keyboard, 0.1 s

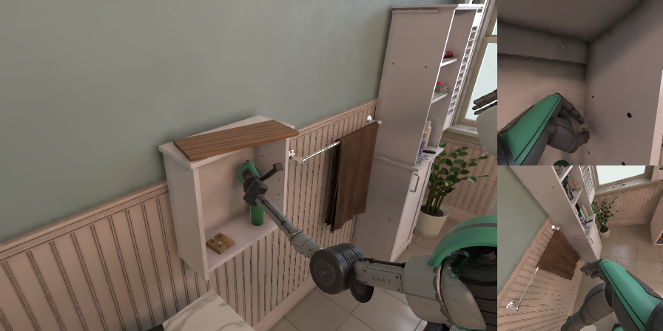R 718 274 941, -77 57 30, 58 41 70, 96, tips 15 -12 123, 21 106 124, 4 106 125, -13 107 122, -28 104 102. L 27 529 987, 34 56 75, 60 49 -63, 7, tips 15 -31 125, 15 -62 126, 7 -44 65, -10 -42 57, -22 -41 52. Camera 704, -1 45 89, 100 2 0

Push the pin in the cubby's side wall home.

L> middle 0 0 2 ring 1 1 1 little 0 0 1
